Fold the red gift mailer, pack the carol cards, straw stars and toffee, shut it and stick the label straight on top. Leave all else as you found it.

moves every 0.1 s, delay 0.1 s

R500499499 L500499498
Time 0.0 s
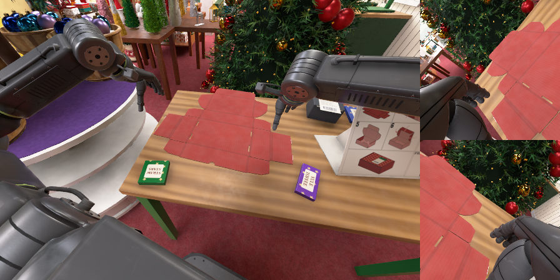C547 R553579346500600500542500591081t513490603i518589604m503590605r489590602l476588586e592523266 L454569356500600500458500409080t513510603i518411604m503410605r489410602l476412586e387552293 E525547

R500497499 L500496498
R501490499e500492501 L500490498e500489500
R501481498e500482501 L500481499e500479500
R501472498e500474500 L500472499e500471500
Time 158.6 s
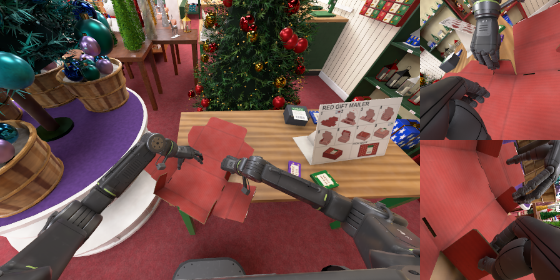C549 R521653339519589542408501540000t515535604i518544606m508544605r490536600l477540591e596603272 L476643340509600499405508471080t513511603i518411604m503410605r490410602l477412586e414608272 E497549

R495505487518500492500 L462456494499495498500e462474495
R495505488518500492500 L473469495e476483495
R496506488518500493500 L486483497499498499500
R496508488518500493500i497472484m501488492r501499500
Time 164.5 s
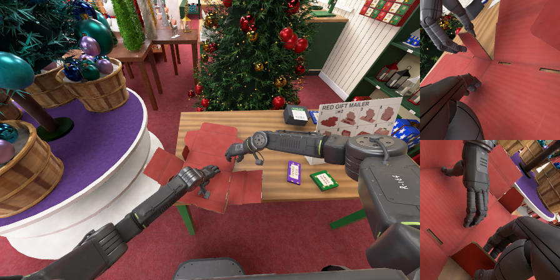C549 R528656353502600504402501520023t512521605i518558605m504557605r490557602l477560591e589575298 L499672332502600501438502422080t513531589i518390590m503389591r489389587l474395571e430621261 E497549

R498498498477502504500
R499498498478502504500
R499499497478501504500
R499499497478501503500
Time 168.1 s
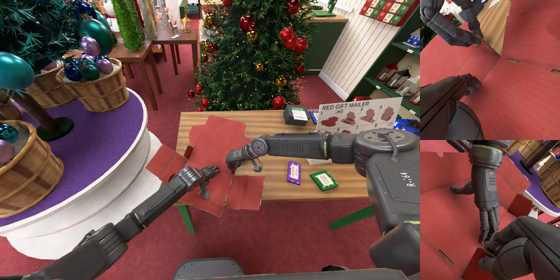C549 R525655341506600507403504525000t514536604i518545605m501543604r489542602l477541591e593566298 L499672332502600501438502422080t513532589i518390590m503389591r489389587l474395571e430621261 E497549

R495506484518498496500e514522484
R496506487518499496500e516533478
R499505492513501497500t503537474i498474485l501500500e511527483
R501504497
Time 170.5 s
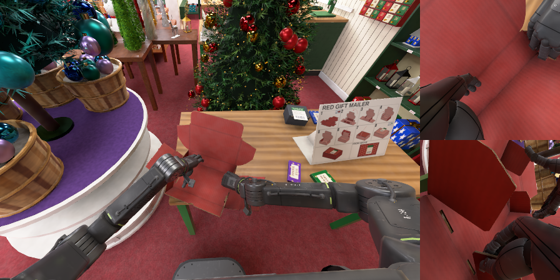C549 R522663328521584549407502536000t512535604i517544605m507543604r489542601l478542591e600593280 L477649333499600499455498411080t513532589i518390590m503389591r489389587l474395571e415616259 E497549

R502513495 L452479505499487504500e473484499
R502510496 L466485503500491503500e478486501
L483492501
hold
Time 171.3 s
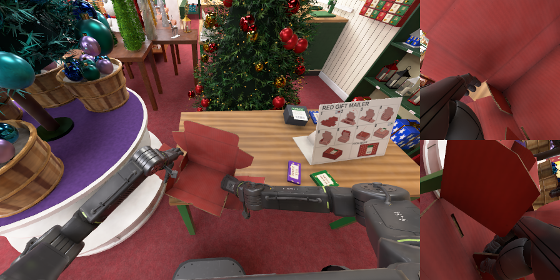C549 R522666326521584549407502536000t511535604i517544605m502543603r489542601l478542591e599595279 L462643335495600498468496405080t513532589i518390590m503389591r489389587l474395571e407612259 E497549

hold
hold
Rm500491496r502493497l500499500 L500500500
hold
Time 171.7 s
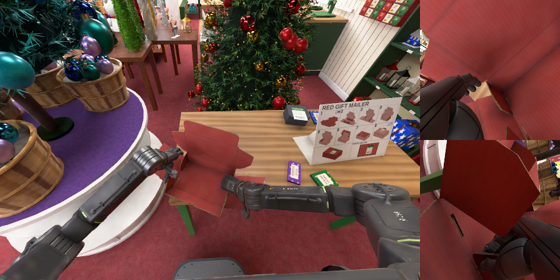C549 R522666326521584549407502536000t511535604i518544605m503544604r489542601l477542591e599594279 L462643335495600498468496405080t513532589i518390590m503389591r489389587l474395571e407612259 E497549

hold
Rt507537475i498476485m502493497l500498499 L505503502497495502500e506499510
L509507504495490503500e510497518
L509515504496491503500e507495517
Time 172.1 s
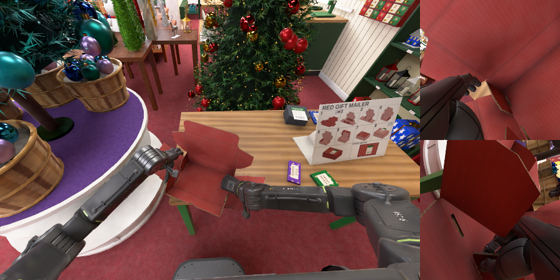C549 R522666326521584549407502536000t511535604i517544605m502544604r489542601l477542591e599595279 L463644335494600495473493404080t513532589i518390590m503389591r489389587l474395571e409612261 E497549

L505520502e500495510
L501521500e497497504
Rt507537475m502492496r502494497l499498500 L500517499
L500513500
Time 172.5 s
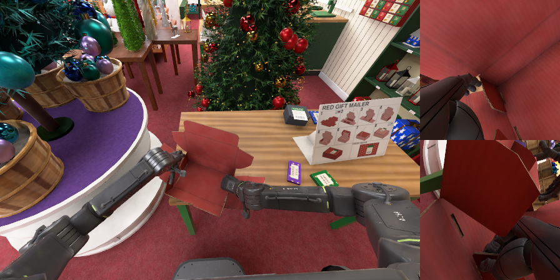C549 R522666326521585549407502536000t511535604i517544605m502544604r489542601l477542591e599594279 L464650336492599493477491403080t513532589i518390590m503389591r489389587l474395571e409610263 E497549

L501510500
Rt507537475m500491495r500495498 L501509499500500500500
L500508499
L500505499
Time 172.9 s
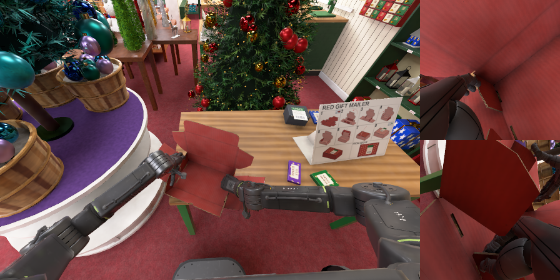C549 R522666326521584549407502536000t511535604i517544605m504544604r490543601l477542592e599594279 L464654336492599493477491403080t513532589i518390590m503389591r489389587l474395571e409611263 E497549

L500503499
hold
Rt508537475r501494497l501498499
hold
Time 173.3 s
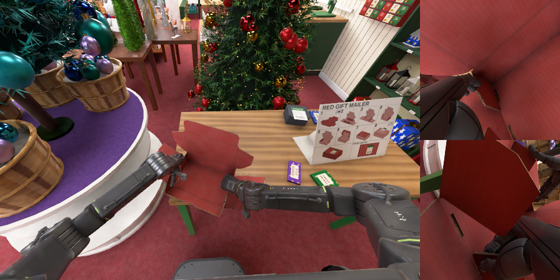C549 R522666326521584549407502536000t512535604i517544605m504544604r489542601l477542592e599594279 L464655336493599493477491403080t513532589i518390590m503389591r489389587l474395571e409611263 E497549

hold
R503502499t503521490i499487494m500496498r501497499l500499500
R503499499t499500500i500500501m500499500r500500501l499500500
R503497499t500499500i501501500m500501500r500501500l500501500
R503496500t500499500i502501500m500501500r500501499
R502493499t501499499i501502499m500502500r500502499l501501499
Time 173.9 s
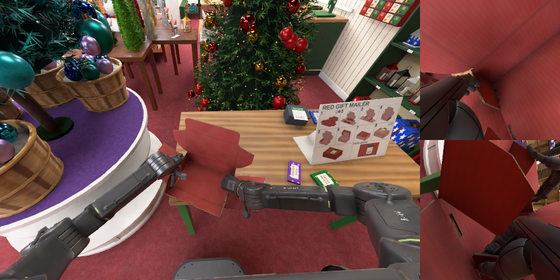C549 R522665326521585548407503536001t511531604i517546605m504545604r489544602l477543592e599594279 L464655336492599493477491403080t513532589i518390590m503389591r489389587l474395571e409611262 E497549

R501488499i500503500m500503500r500503500l501501499
R499480495498501500500t501492500i500509500m500509500r500509500l499513500
R497474490497501501500t501486500i500513500m500514500r500514501l499520500
R493474480497501501500t501488501i500511500m500511501r500512501l500513501
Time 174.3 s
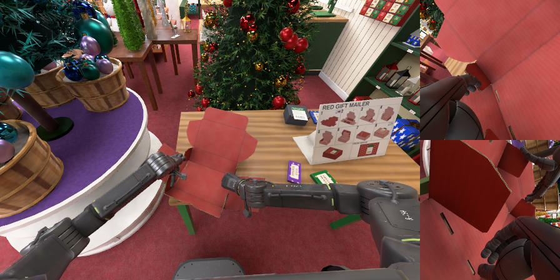C549 R522659325521586547407503537017t512524604i517554605m504554604r489553602l476554592e601591279 L464655336492599493477491403080t513532589i518390590m503389591r489389587l474395571e409611262 E497549

R490480470499501500500m499506501r500508501l501508500e502498499
R487491463504500498500t500498500
R486499462509500496500m500501500l500502500
R488503467510500496500m500501500
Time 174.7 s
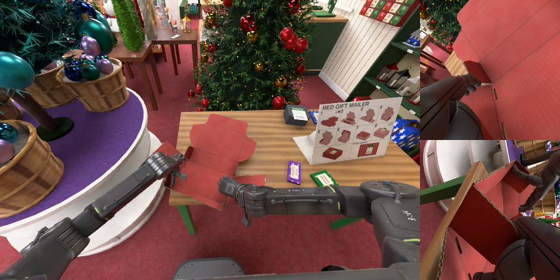C549 R518655314523584549407503537029t512518604i517560605m503560605r489561603l477562592e601593278 L464655336492599493477491403080t513532589i518390590m503389591r489389587l474395571e409611262 E497549

R491503476509500497500
R495502485506500498500
hold
hold
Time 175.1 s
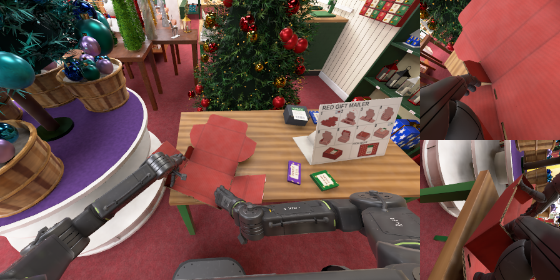C549 R516655308525579556407503538030t512518604i517560605m503561605r489561603l477563592e599598275 L464655336492599493477491403080t513532589i518390590m503389591r489389587l474395571e409611262 E497549

hold
hold
R502497506498500501500
R504494513495500501500
R506492518494500502500
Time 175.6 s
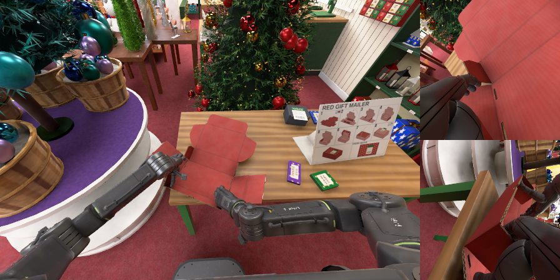C549 R516655310525580554407503538030t512518604i517560605m503561605r489561603l477563592e599597276 L464655336492599493477491403080t513532589i518390590m503389591r489389587l474395571e409611262 E497549

R506492519493501502500
R507494519492501503500
R507497518490501504500
R507499518489500504500
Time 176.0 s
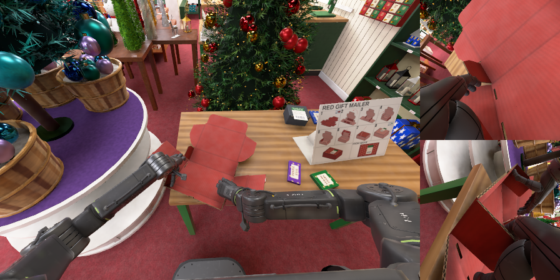C549 R518653316523586546408504538030t512518604i517560605m503561605r489561603l477563592e601592279 L464655336492599493477491403080t513532589i518390590m503389591r489389587l474395571e409611262 E497549

R508500518488500505500
R508500518488501505500
R508500518488501505500e503481511
R507500518488501505500e501481513
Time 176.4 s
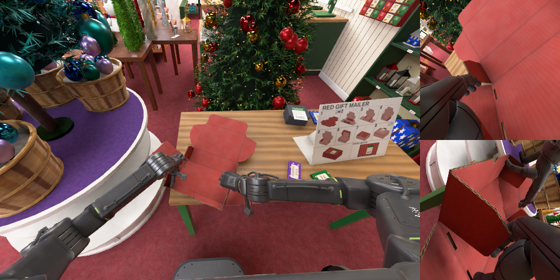C549 R520654321518592535408504538030t512518604i517560605m503561605r489561603l477563592e603588281 L464655336492599493477491403080t513532589i518390590m503389591r489389587l474395571e409611262 E497549

R508500519488500505500
R509501522485500506500
R511501527483501507500
R512501529482501508500
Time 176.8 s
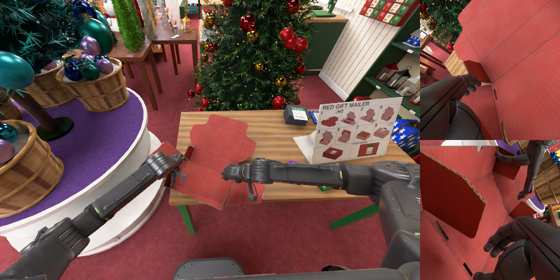C549 R523654328512597519407504537030t512518604i517560605m503561605r489561603l477563592e603581285 L464655336492599493477491403080t513532589i518390590m503389591r489389587l474395571e409611262 E497549

R511500529483502508500
R510500524485502506500
R507499519489501505500e489491512
R504499510493500503500e492496508 L500499499
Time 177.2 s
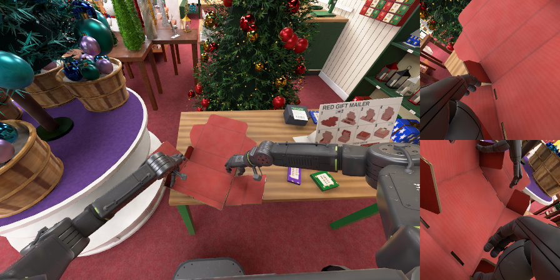C549 R527655337504600498408504538030t512518604i517560605m503561605r489561603l477563592e599573292 L464655336492599493477491403080t513532589i518390590m503389591r489389587l474395571e409611262 E497549

R501498504497500502500
hold
hold
hold
hold
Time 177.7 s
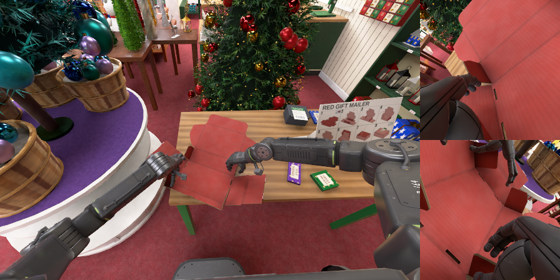C549 R528655339502600495407504538030t512518604i517560605m503561605r489561603l477563592e598572293 L464655336492599493477491403080t513532589i518390590m503389591r489389587l474395571e409611262 E497549

hold
hold
hold
R499500498
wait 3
R500499499t500502500i500497500m500497500r501496500l500498500
Rt500504500i500495500m500495500r501494500l500495500
Rm500495500r500494500
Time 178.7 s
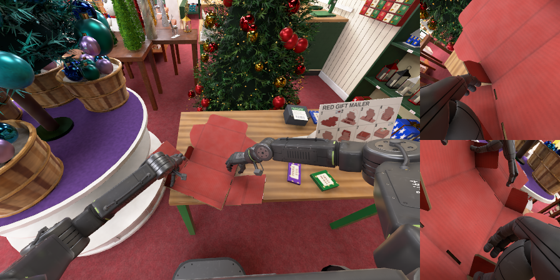C549 R527655338502600495407504538027t512519604i517559605m503559605r490559603l477561592e598572293 L464655336492599493477491403080t513532589i518390590m503389591r489389587l474395571e409611262 E497549

Rt500503500i500495500m500495500r500494500l500495500
Rt500503500i500495500m500495500r500494500l500495500
Rt500503500i500495500m500495500r500494499l500495500
Rt500503500i500495500m500495500r500494499l500494500
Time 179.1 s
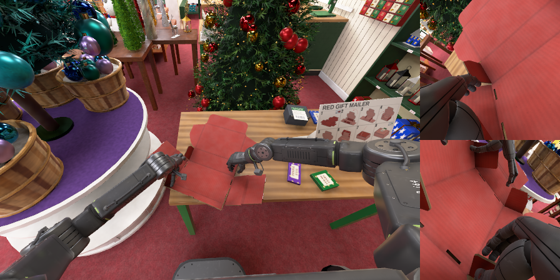C549 R527655339502600495407504538015t513524604i517552605m503552605r490550602l477554592e598572293 L464655336492599493477491403080t513532589i518390590m503389591r489389587l474395571e409611262 E497549

Rt500503500i500495500m500495500r500494500l500494500
Rt500504500i500495500m500495500l500494500
Rt500504500i500494500m500495500r500496500l500494500
Rt500504501i500494500m500495500
